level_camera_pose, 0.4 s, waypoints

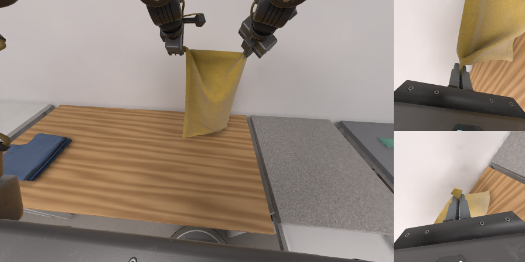R 193 172 558, 8 69 72, 64 52 -56, 4. L -63 172 586, 8 69 72, -7 73 -68, 3. Base. Head 5 48. Camera 828, 0 74 67, 100 0 0
R548543389508569572564552444004 L484543396508569572493573432003 B500500500 E500500

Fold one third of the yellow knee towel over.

R547549383507568573564553445002 L484551389508568573493574433000 E501500
